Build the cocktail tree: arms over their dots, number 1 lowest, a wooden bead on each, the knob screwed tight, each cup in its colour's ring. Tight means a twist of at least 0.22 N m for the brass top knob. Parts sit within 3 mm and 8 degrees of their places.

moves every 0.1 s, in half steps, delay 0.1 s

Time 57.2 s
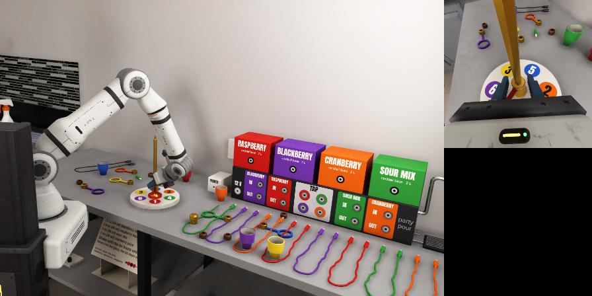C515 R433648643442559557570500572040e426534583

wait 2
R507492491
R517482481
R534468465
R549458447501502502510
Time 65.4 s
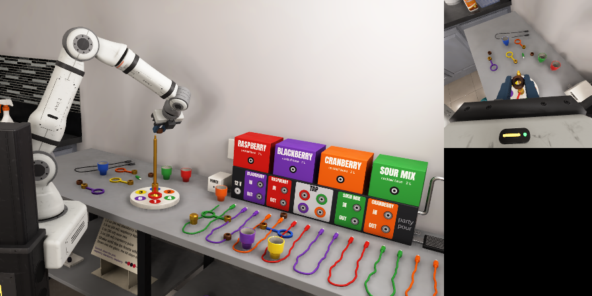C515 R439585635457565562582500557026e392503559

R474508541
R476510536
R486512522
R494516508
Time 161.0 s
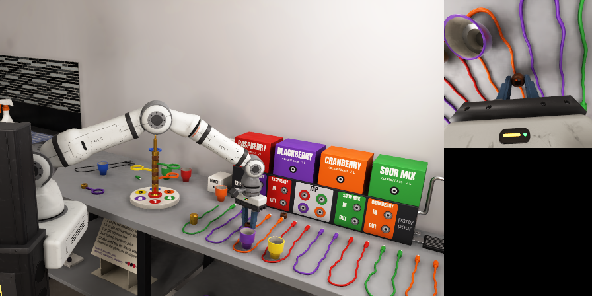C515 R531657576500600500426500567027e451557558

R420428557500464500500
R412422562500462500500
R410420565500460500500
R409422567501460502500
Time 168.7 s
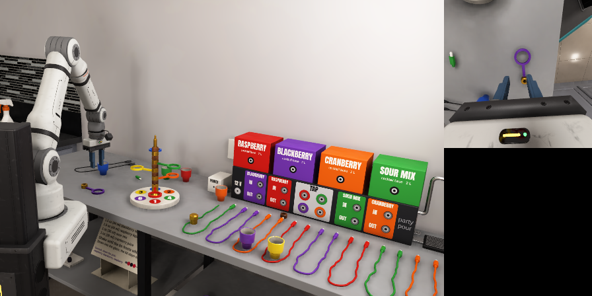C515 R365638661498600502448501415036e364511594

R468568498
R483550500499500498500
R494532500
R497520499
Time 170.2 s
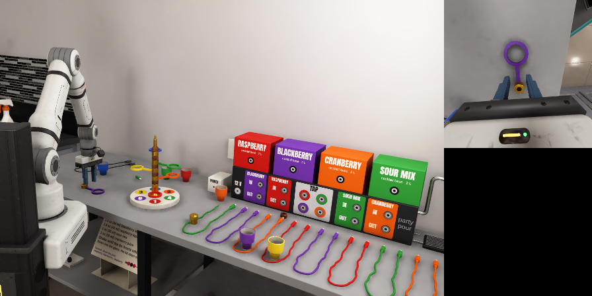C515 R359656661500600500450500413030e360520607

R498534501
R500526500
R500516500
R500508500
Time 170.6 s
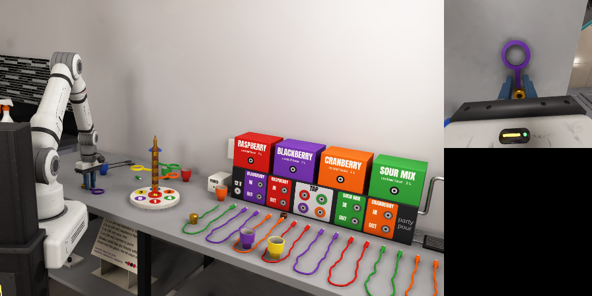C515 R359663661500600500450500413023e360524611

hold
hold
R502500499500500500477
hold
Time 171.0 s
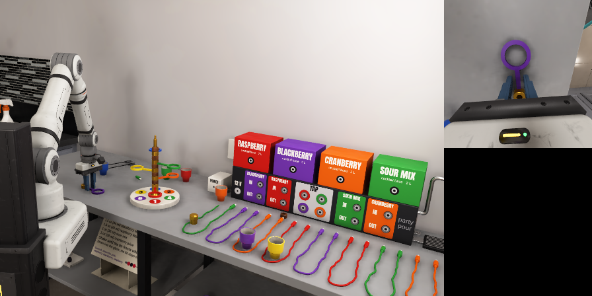C515 R359663661500600500450500413023e360525612

hold
hold
hold
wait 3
R499492498
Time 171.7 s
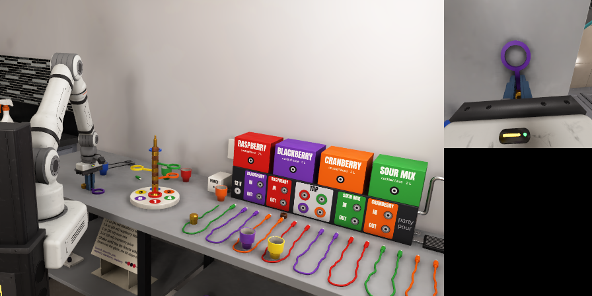C515 R359664661500600500450500413009e360525612

R501482497500502500500
R509472497500510500500
R521464495500518500500
R535452490500530500500
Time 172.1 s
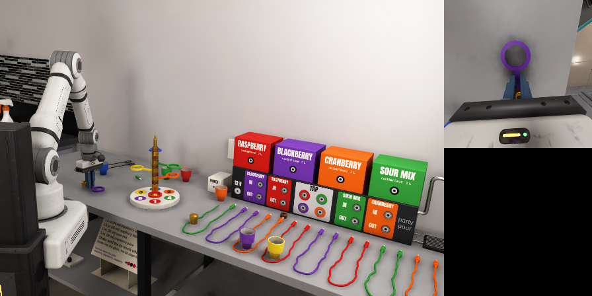C515 R360660660500600500446500416009e360523610

R548440486498542501500
R562426483500554500500
R572418481500564500500
R578412480500568500500
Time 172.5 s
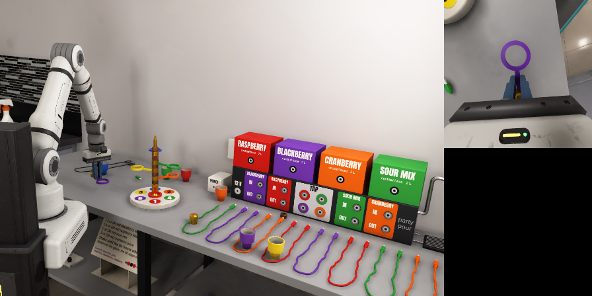C515 R370647658500600501423500436009e365516602

R579408479498570501500
R583406482497570499500
R583406484499572498500
R584404486499570498500
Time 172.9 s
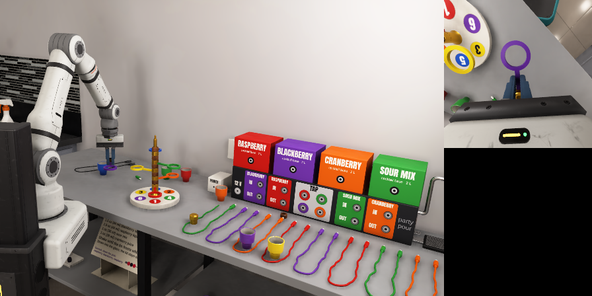C515 R386628654500600500402500481009e370508588

R583402488500570500500
R583402490500570500500
R583404490500570500500
R581408489500568500500
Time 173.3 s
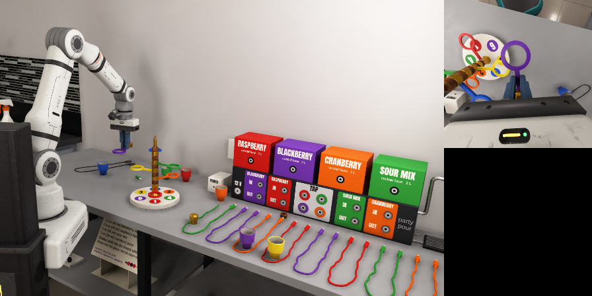C515 R403609652500600500405500530009e373504577

R576414488500562500500
R564430490498552501500
R552444492497542499500
R538460493499530498500
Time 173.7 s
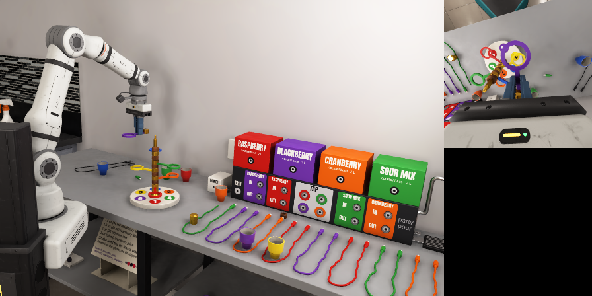C515 R418593649499600500424500565009e376502572

R527472493500522500500
R517484494500514500500
R512490498500508500500
R508496497
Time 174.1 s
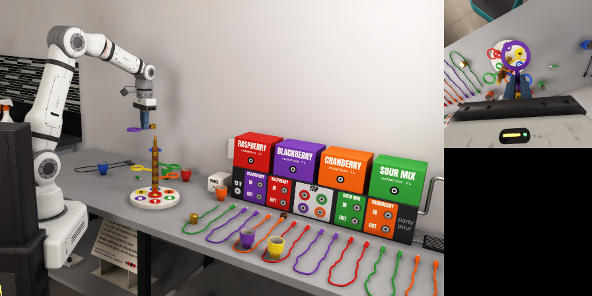C515 R423587648500600500435500576009e377502571

R505498496500502500500
hold
hold
hold
hold
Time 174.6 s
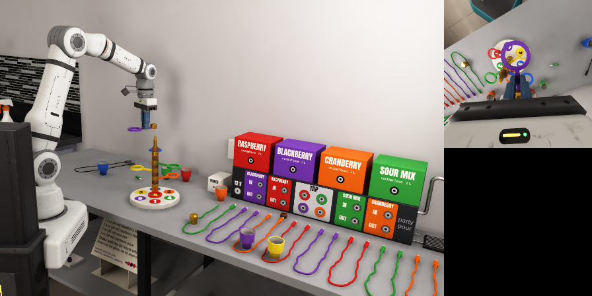C515 R424587648500600500436500577009e378502571

hold
R503500490499500503500
R507500477498500505500
R513500457494498506500
R516500448493498509500
R517502452493498509500
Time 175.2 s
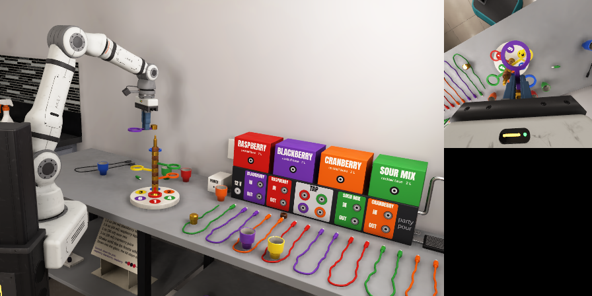C515 R425587644497600498435500576009e378502570

R514504461494500506500
R507510477
R502516489498500501500
R501520496
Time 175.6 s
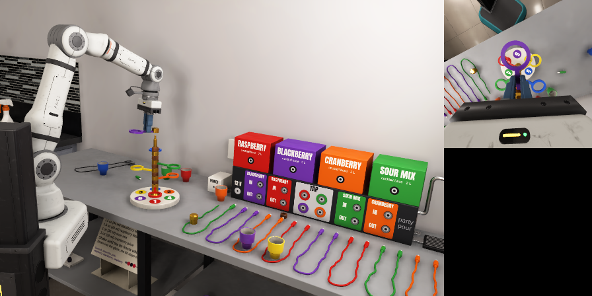C515 R428588636493600494435500576009e379502568

R502522499
R500524500
R500524500
R500524500
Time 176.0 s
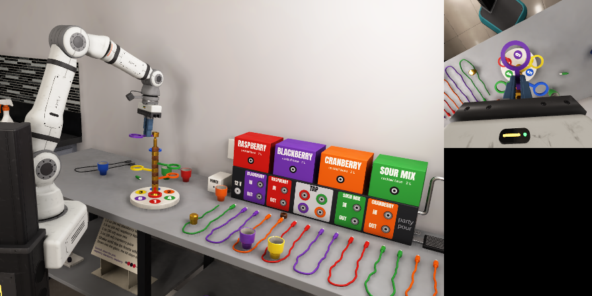C515 R428593635493600493435500576009e380502569

R500524500
R500530500
R500536500
R500534500
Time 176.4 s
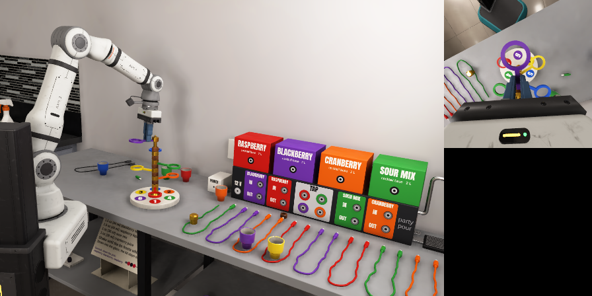C515 R428598635493600494435500576009e381503570

R501528502
R501516502
R501508502
hold
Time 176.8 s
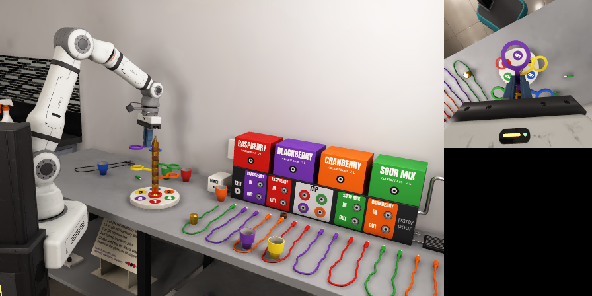C515 R428603635493600494435500576009e382504572

hold
hold
R500502500501500502517
hold
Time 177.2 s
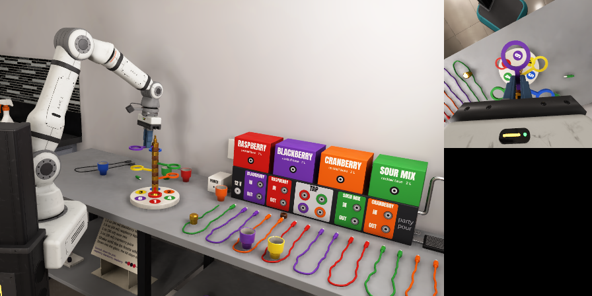C515 R428604635493600494435500576009e383504572

hold
hold
R500498500
hold
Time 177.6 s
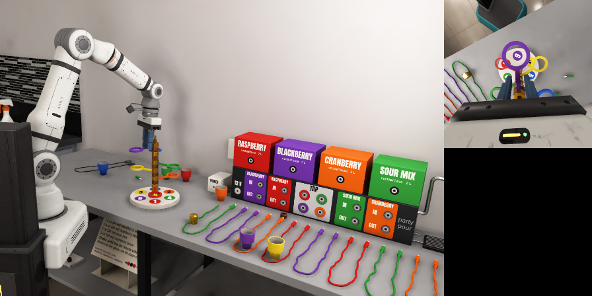C515 R428604635492599494435499576026e383504572

hold
hold
R503488501
R504474499498498501500
R515464488496490501500
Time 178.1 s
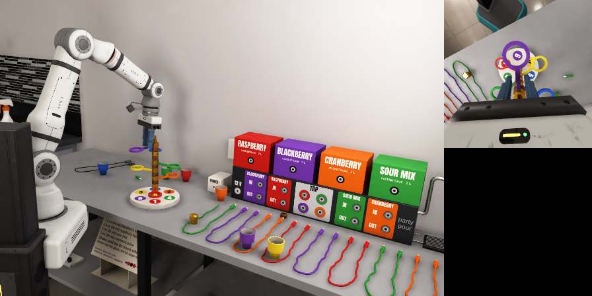C515 R428603635492599494435499576026e383504572

R528466476494482506524
R550478455491470510500
R569494436484458514500
R583510416477446514500
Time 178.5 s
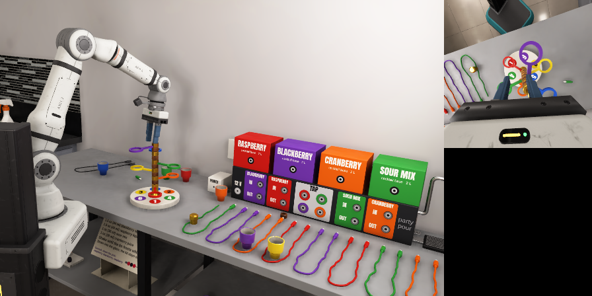C515 R435597629489599487424500565039e385504571

R595520408473438514500
R607530406472434512500
R617536415473432507500
R626542431474430505500
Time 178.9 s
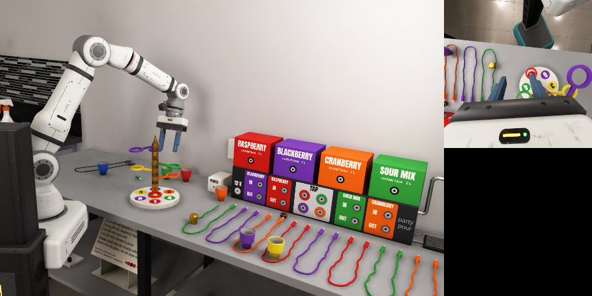C515 R455601611490593465404499527050e396509574

R632546446477430500500
R637550463480430496500
R639550475484430495500
R642552487485430493500
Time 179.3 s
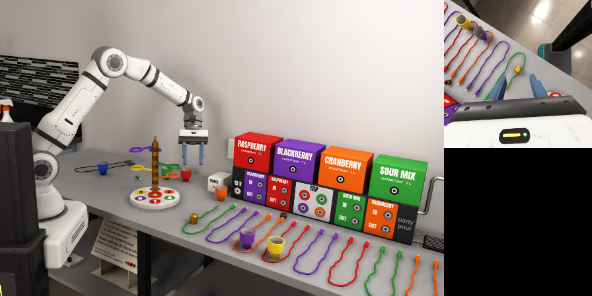C515 R482611601509587451402499480050e408517578

R643552497487432492500
R642554506491432493500
R642554512493434492500
R640554519495434491500
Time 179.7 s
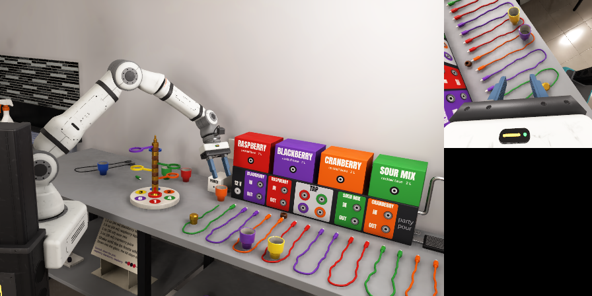C515 R510621600534582455421499438050e420527582

R639554524497434491500
R638556526497436491500
R636556527499436490500
R634558528499438492500
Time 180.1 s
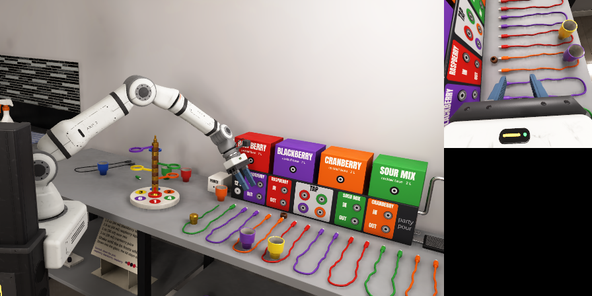C515 R537632604555579471455499411050e432540582

R630556527499440492500
R614554524501446491500
R596550522501454491500
R572538518502466493500
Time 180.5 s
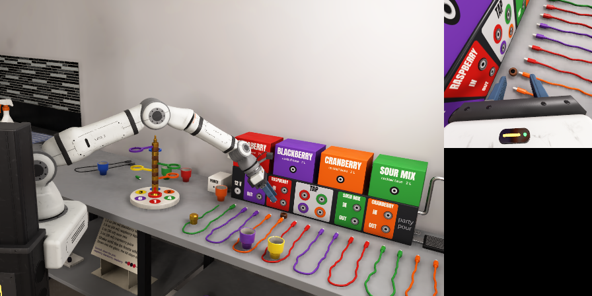C515 R562644609564576494492499400050e445558579

R551530514502476495500
R531522510503486497500
R519516506501492497500
R510510503
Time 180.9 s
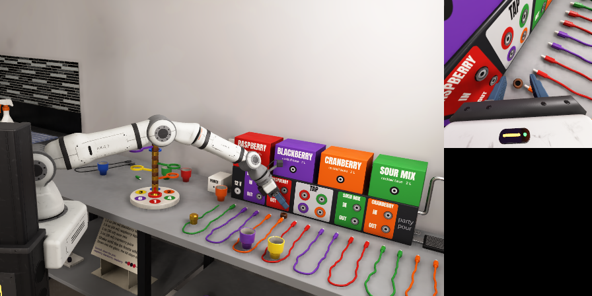C515 R571650611566575504507500400050e451572576

R505508502
hold
hold
hold
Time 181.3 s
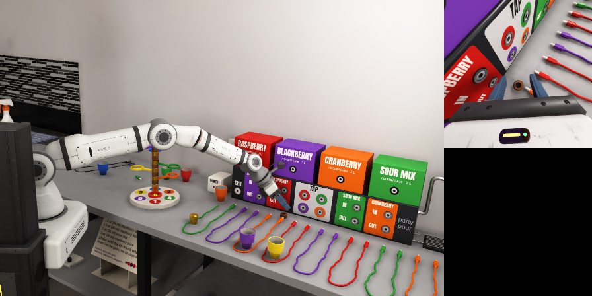C515 R572651611567574505508500400050e452575576

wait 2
R498510501
R498524501500500500490
R497538503
R499542503
